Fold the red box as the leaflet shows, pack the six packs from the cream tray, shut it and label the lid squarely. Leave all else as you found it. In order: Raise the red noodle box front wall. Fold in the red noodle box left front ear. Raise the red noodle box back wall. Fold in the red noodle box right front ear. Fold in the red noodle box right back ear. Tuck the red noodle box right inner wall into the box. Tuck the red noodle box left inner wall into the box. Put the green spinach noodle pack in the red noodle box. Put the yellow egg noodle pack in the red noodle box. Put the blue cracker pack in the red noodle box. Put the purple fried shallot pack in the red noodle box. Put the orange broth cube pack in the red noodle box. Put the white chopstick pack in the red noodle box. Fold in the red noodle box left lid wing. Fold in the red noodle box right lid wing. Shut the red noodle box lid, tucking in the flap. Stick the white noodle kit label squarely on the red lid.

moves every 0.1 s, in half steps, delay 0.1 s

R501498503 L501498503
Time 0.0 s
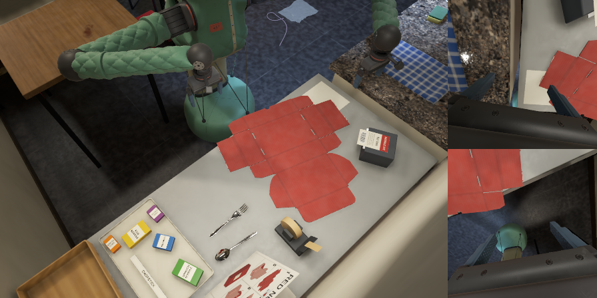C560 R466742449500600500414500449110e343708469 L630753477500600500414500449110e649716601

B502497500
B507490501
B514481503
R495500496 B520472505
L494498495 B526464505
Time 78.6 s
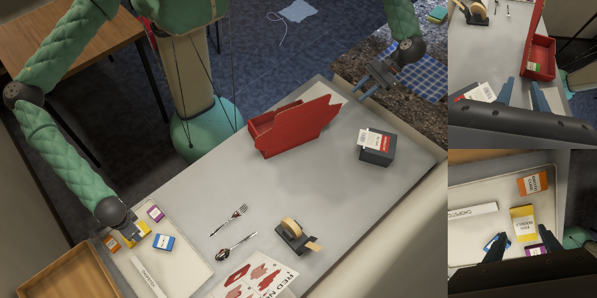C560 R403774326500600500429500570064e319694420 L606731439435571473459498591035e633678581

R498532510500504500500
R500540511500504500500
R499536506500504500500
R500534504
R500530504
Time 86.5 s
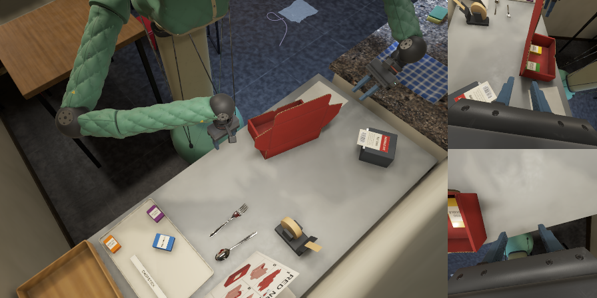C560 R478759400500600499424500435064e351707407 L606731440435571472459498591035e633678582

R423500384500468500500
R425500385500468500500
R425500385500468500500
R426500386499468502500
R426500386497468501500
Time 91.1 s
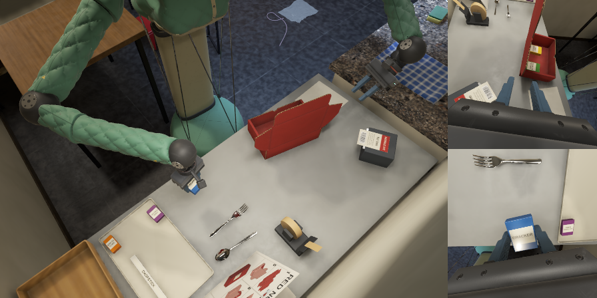C560 R459757371500600500434500425049e338696409 L606731440435571473459498591035e633678581

R575500621500534500500e559544487
R574500623500534500500e565546488
R575498621501534498500e571548488
R578496619503532499500
R585498613502530501500
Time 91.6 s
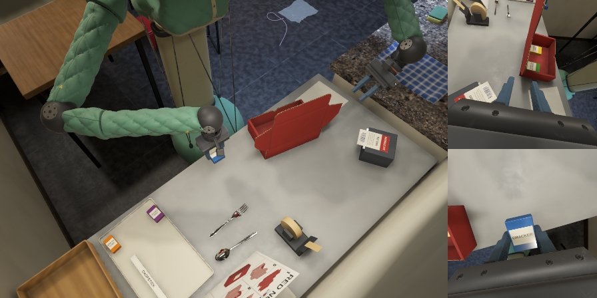C560 R479758402500600500414500448049e352707406 L606731440435571473459498591035e633678581

R599498597500524500500
R613498580500516500500
R625498563e645542489
R627496549501502498500e644530492
R633496545e650524497
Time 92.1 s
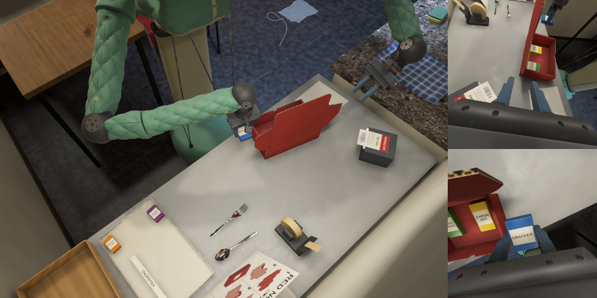C560 R509758421500600500409500459049e385718404 L606731440435571473459498591035e633678581

R632496542
R628496542
R632496544
R630496543
R628500542e641498528
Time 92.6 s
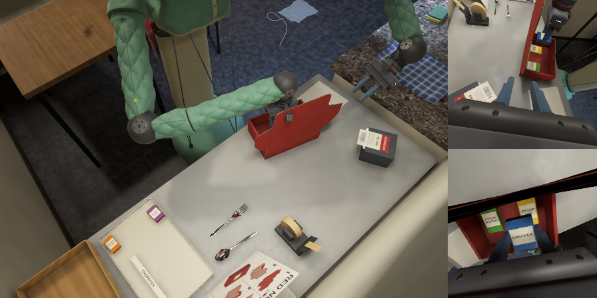C560 R544758432500600501409500459049e421723408 L606731440435571473459498591035e633678582

R605518534
R575536523
R534530511
R509510504
hold
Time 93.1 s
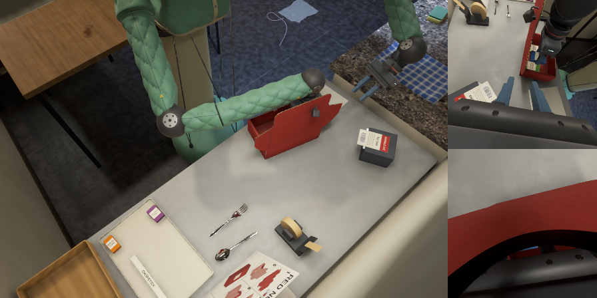C560 R561763438500600500409500459049e437724413 L606731440435571473459498591035e633677581

hold
hold
hold
R498500499
R495500498
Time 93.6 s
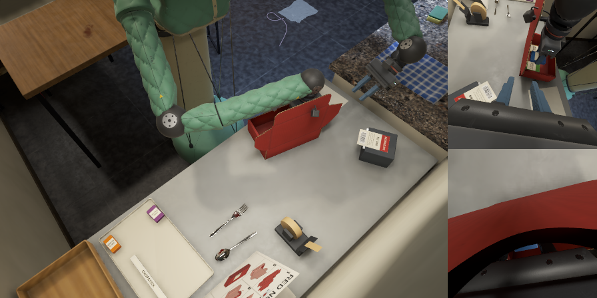C560 R561763438500600500409500459049e438724413 L606731440435571472459498591035e633678582

hold
R496496500
hold
hold
R497526501
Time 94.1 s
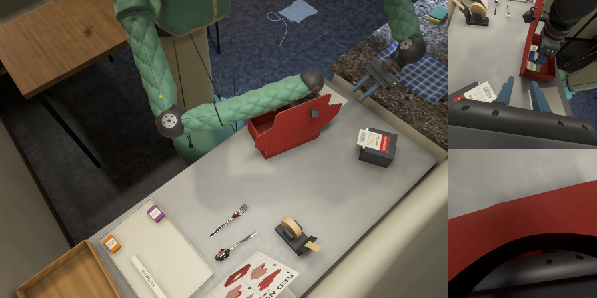C560 R561764438500600500409500459049e437724413 L606731440435571473459498591035e633678581

R497554501
R497566501
R498558499
R497546501
R496532500e509506509
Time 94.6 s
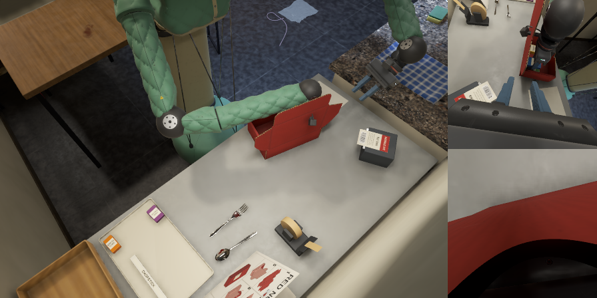C560 R561778438500600500409500459049e436730416 L606731440435571473459498591035e633678581

R497514501
hold
hold
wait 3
R496496500
R496494500
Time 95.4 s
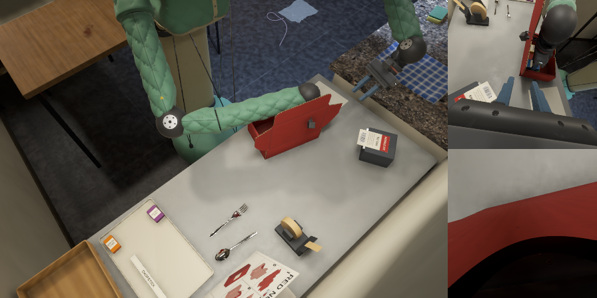C560 R561780438500600500409500459049e435730416 L606731440435571473459498591035e633677581

hold
hold
hold
R497496501500500500510
hold
R497494501
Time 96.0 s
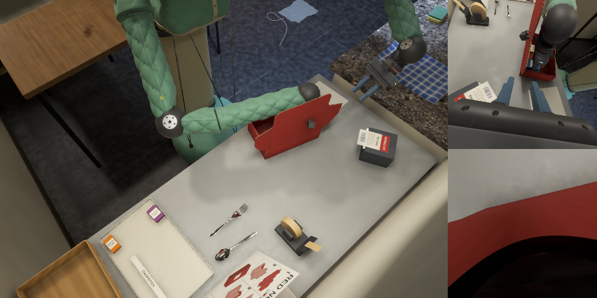C560 R561780438500600500409500459059e435730416 L606731440435571473459498591035e633677581

R496486500
R495448502
R489410504
R474390499
R449404492500498500500e475466469
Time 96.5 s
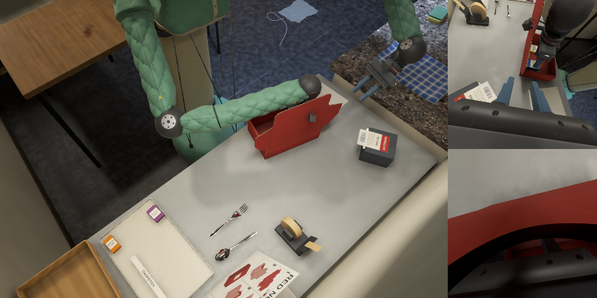C560 R558765438500600500409500459059e434725413 L606731440435571473459498591035e633677581

R410436475e432476465
R377472462500498500500e394488468
R362496456502496501500e375496477
R358500456e370492481
R361500457499496502500e371488486
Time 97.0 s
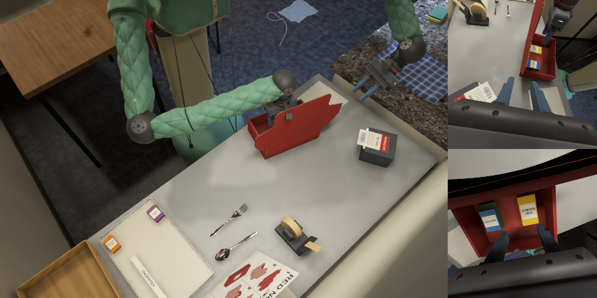C560 R530757428501600500410501457059e406721405 L606731440435571473459498591035e633677581

R361500457e366482490
R361500457502496501500
R361500453502496501500
R362502446499494502500
R370500439499492502500
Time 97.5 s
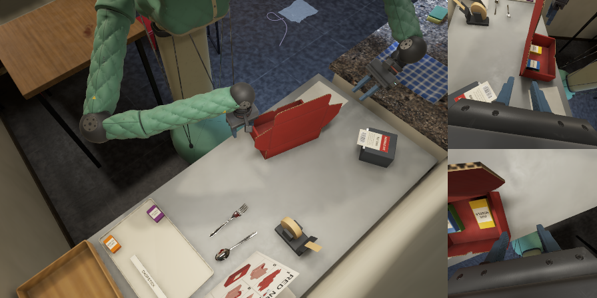C560 R495757416501600500412500453059e369714405 L606731440435571472459498591035e633678582

R375502426502490501500e382450515
R383502414502486501500e392446515
R391502405500484500500e407448517
R395502402500482500500
R395500402500482500500
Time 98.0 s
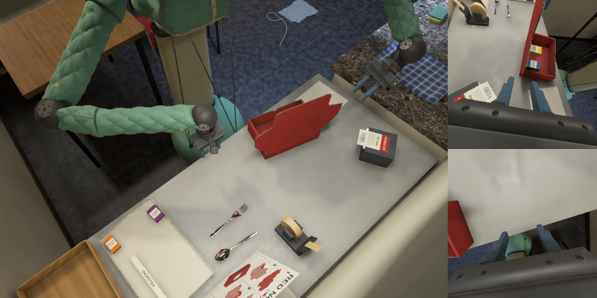C560 R465758394500600500418501442059e339700410 L606731440435571472459498591035e633678581

R393502401499482502500
R393502401497482501500
R397502403498482499500
R397502403500482500500e460466517
R397506403500484500500e467470514
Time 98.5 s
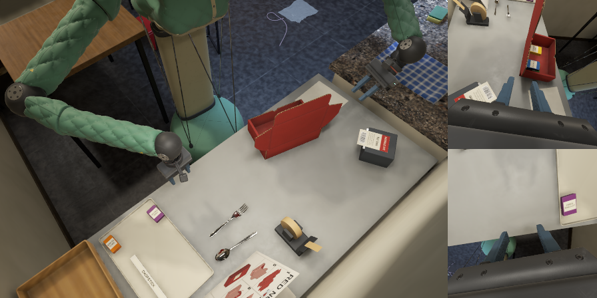C560 R436760365500600500430501429059e322689417 L606731440435571473459498591035e633678581

R408520412498488499500
R419540426499490502500
R434556437
R448562450
R468542473
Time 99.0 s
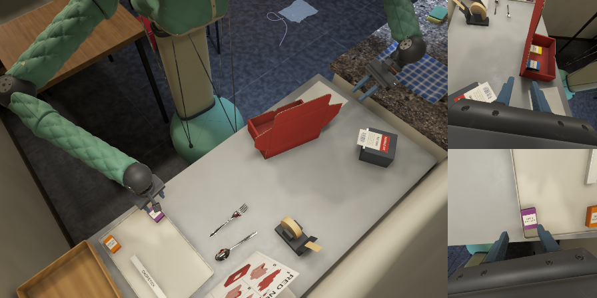C560 R417773347500600501434501425059e317688420 L606731439435571473459498591035e633678581

R490514493498500499500
hold
hold
hold
hold
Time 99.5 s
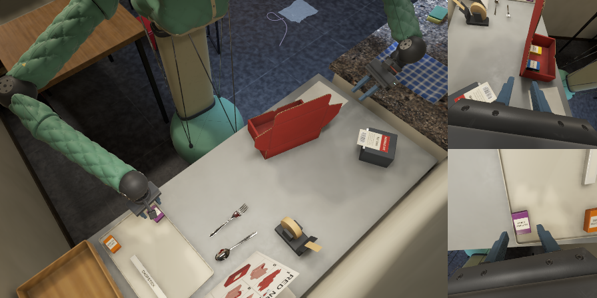C560 R417773347500600500434500425059e317688420 L606731440435571473459498591035e633678581

R503498503
hold
R503496503
hold
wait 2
R501520503500500500494
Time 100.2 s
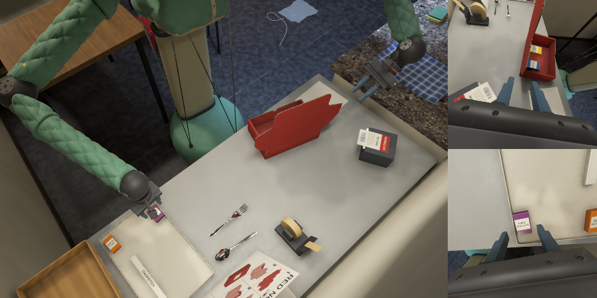C560 R417773347500600500434500425059e317688420 L606731440435571473459498591035e633678581

R501544503
R502556505499498502500
R501548503
R499528502
hold
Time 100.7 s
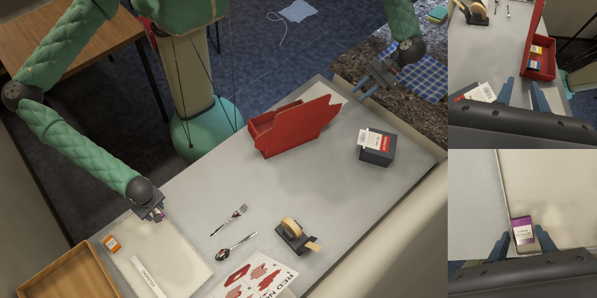C560 R418785347500600500435500424053e319693419 L606731439435571473459498591035e633678581

hold
hold
hold
R501496503
R501496503500500500483
hold
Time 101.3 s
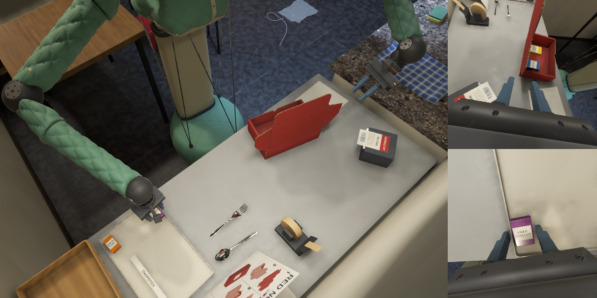C560 R418785347500600500435500424053e319693419 L606731439435571473459498591035e633678581

hold
hold
hold
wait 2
R501444503e503486493
R503392503e494466493
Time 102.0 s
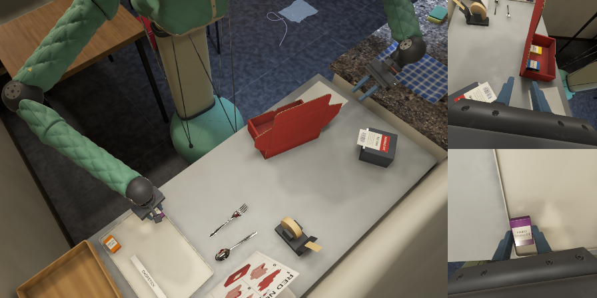C560 R418782348500600500435500424040e319692419 L606731439435571473459498591035e633678581

R513364515498504499500e492462494
R533384534500506500500e505478489
R562418561500512500500
R587460583502516501500
R600488595502518501500
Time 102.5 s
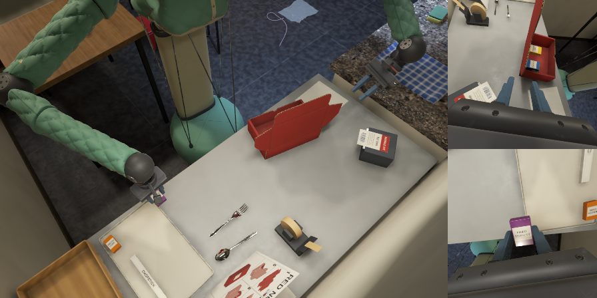C560 R429758359500600499429499430040e318686418 L606731440435571472459498591035e633678581

R602496599501518498500
R602498601501518498500e561542471
R603496603500518500500e571546468
R601496602500518500500e580550468
R602498601501518498500e586554471
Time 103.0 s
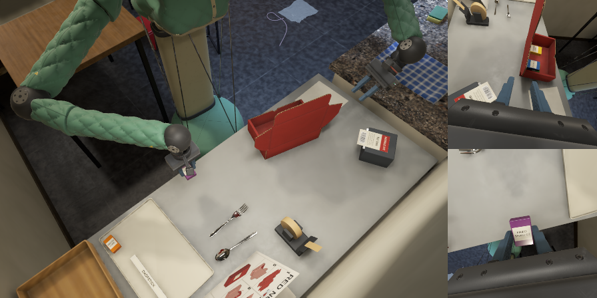C560 R458758386500600499417499444040e332696412 L606731440435571473459498591035e633678581

R602498599501520498500e592556471
R603496597500520500500e600558473
R604496595500518500500e610558475
R608498592501514498500e619558479
R612498577501510498500e629554481
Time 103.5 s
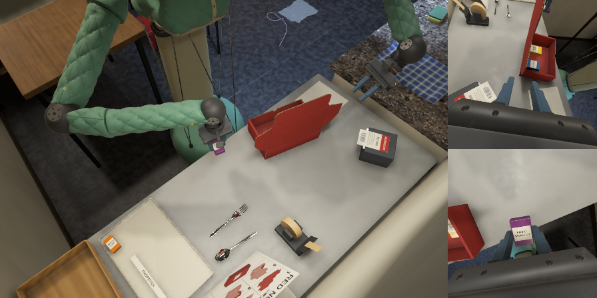C560 R482758408500600499410500456040e356709406 L606731440435571473459498591035e633678581

R623498564501508498500e642548483
R627496549
R631496539500502500500
R634496534
R628500531
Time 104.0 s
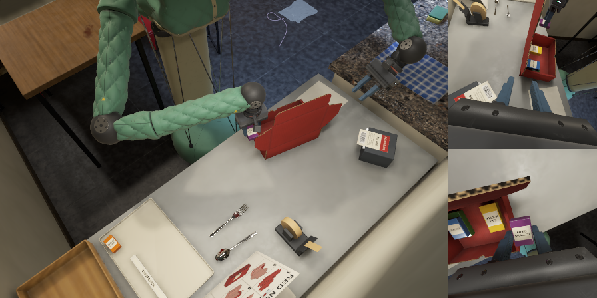C560 R520758422500600500408500460040e393719403 L606731440435571473459498591035e633678581

R603518524
R575536518e584518514
R537532510
hold
hold
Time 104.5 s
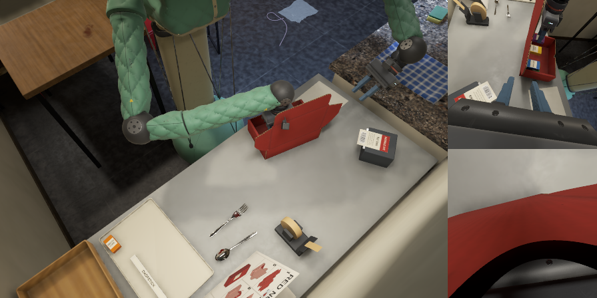C560 R534763425500600500408500460040e409722406 L606731440435571473459498591035e633678581

hold
hold
hold
R498498499
R495498498
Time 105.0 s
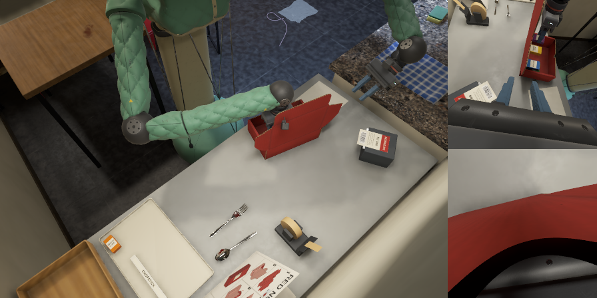C560 R534763425500600500408500460040e409722406 L606731440435571472459498591035e633678582

hold
hold
hold
hold
R497526501
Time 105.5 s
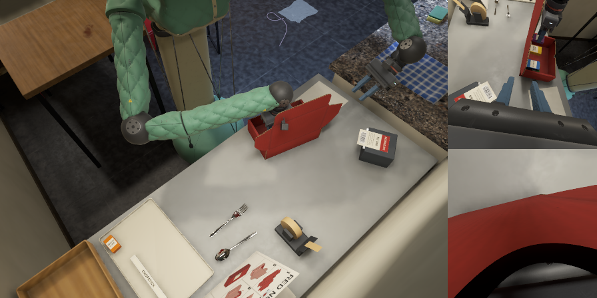C560 R533763425500600500408500460040e409722406 L606731440435571473459498591035e633678582

R497552501
R497564501
R498552499
R497540501
R497530501
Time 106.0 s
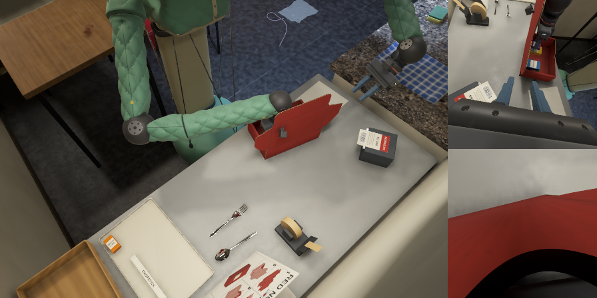C560 R533777424500600500408500460040e408728409 L606731440435571473459498591035e633678581

hold
R497504503
hold
hold
R498496499500500500510
R499496497
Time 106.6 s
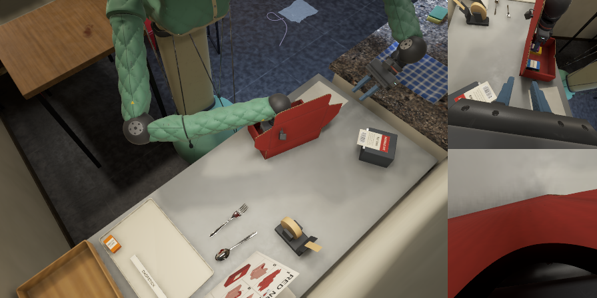C560 R533779425500600500408500460040e407729409 L606731440435571473459498591035e633678581

hold
R500488500
R498450504e516480490
R495408506e514466480
R474390504e495460476
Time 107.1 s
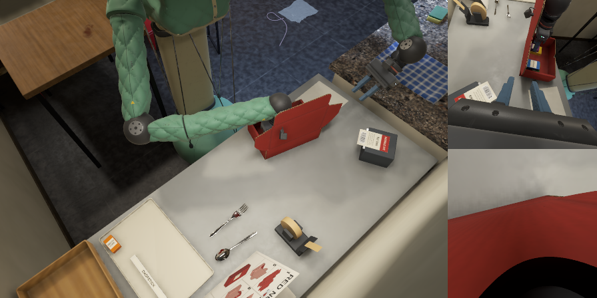C560 R534773425500600500408500460050e408725407 L606731440435571473459498591035e633678581

R444404497e466464478
R405442482500498500500
R373478471500494500500
R356498464502494501500
R357500462502494501500
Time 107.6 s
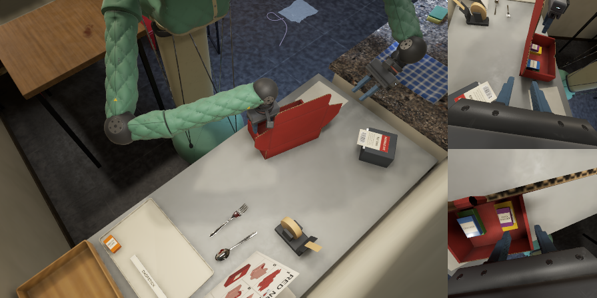C560 R513757421501600499410500457050e384718404 L606731440435571473459498591035e633677581

R362502455500494500500e367464508
R367502444499492502500e371454510
R372500429501492503500
R380500420502490501500
R385502409500490500500
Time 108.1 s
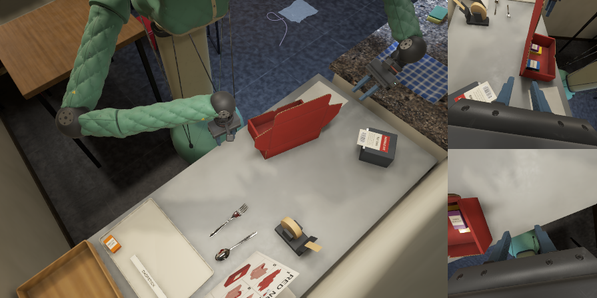C560 R479758406500600500413500451050e349706407 L606731440435571472459498591035e633678582

R387500405500490500500
R390500404500488500500
R388500403500488500500e428450523
R390502404500488500500
R390500404500490500500
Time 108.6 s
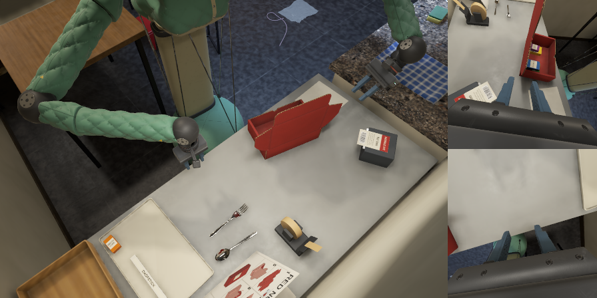C560 R450759381500600500418501443050e326692415 L606731440435571473459498591035e633678581

R391500405498490499500
R393500406497488501500
R391500405499488502500
R393500406500488500500
R392500408498490499500e483478508
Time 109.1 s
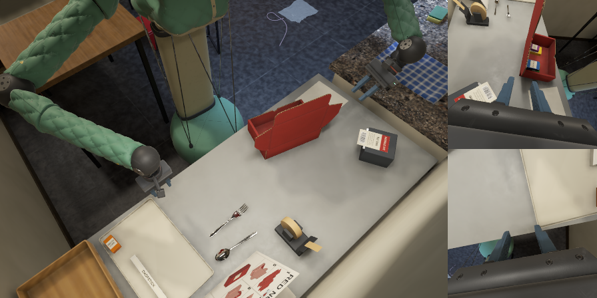C560 R422760356500600500424501434050e314684421 L606731440435571473459498591035e633678581

R392500408497490501500
R391498405499488502500
R398502410499488502500
R406518416498492499500
R415538425497496501500
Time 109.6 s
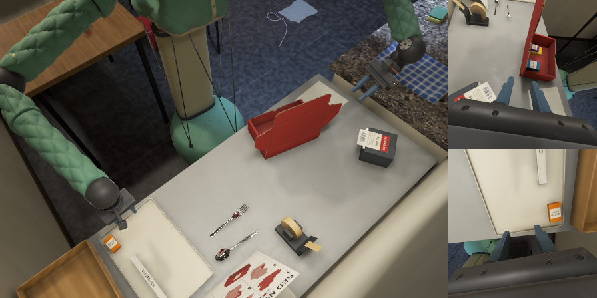C560 R395761331500600501432501427050e310680423 L606731439435571473459498591035e633678581

R430556440
R444562453499498502500
R471542476
hold
R501498503
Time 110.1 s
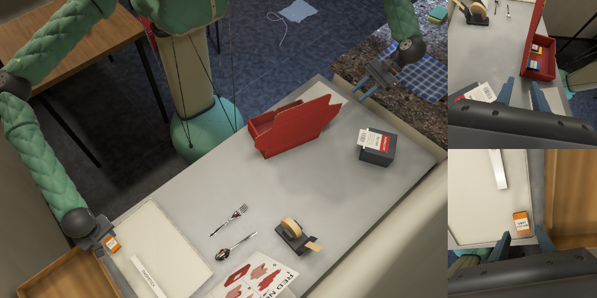C560 R381774318500600501433501426050e313685421 L606731439435571473459498591035e633678581

hold
R502500505
R504520506
R506542505498502499500e524522487
R506550505
